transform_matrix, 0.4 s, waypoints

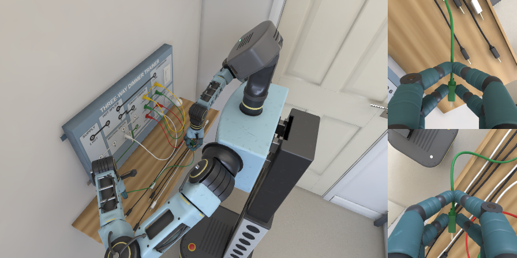R 288 -139 85, 2 9 -100, 83 55 7, 0, tips 19 -4 131, 19 6 132, -19 11 130, -19 -12 131. L 424 260 134, 1 -8 -100, -82 58 -5, 0, tips 19 5 130, 19 -6 131, -19 -12 131, -19 11 131. Base. Camera 2 545 1016, 26 -62 -74, -90 -43 5
right matrix: -0.557 0.830 0.023 0.288 0.828 0.553 0.093 -0.139 0.065 0.071 -0.995 0.085; gripper: 0.000; thumb: 0.019 -0.004 0.131; index: 0.019 0.006 0.132; middle: -0.019 0.011 0.130; ring: -0.019 -0.012 0.131
left matrix: -0.578 -0.816 0.012 0.424 -0.814 0.576 -0.075 0.260 0.054 -0.053 -0.997 0.134; gripper: 0.000; thumb: 0.019 0.005 0.130; index: 0.019 -0.006 0.131; middle: -0.019 -0.012 0.131; ring: -0.019 0.011 0.131
base: 0.000 0.000 0.000

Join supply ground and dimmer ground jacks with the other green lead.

right matrix: -0.893 0.450 0.016 0.341 0.449 0.886 0.120 -0.010 0.040 0.114 -0.993 0.159; thumb: 0.019 -0.001 0.130; index: 0.019 0.001 0.129; middle: -0.019 0.007 0.129; ring: -0.019 -0.007 0.129
left matrix: -0.895 -0.445 0.015 0.448 -0.444 0.889 -0.112 0.238 0.037 -0.107 -0.994 0.147; thumb: 0.018 -0.006 0.124; index: 0.019 0.013 0.120; middle: -0.019 0.010 0.121; ring: -0.019 -0.010 0.120
